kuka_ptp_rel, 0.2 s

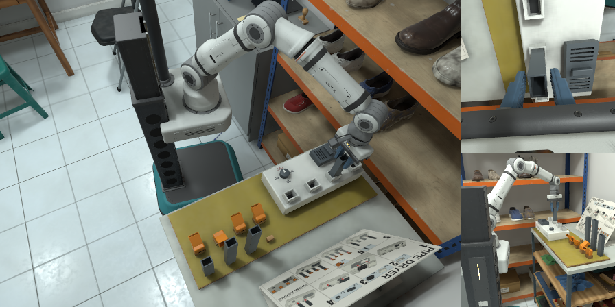R joints 52 34 80 0 66 116, 432 -482 189, -1 0 -100, -21 98 0, 33. Torso joints 450. Base. Camera -71 -888 1044, 15 51 -84, 97 -26 2

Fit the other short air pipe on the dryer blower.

PTP_REL {A1 0.07, A2 -0.86, A3 -1.33, A4 0.01, A5 2.18, A6 -0.08}
GRIP(52.0)
